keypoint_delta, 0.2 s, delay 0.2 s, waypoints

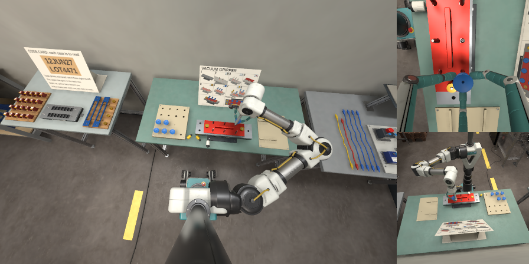R 259 797 384, 2 100 1, 59 -2 81, 30, tips 0 -21 199, 18 11 199, -19 12 199. Base. Camera 954, 0 93 36, 100 0 0

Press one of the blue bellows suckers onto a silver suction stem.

R500507500509500512492500488t500519494i473485489m528484488 B500500500
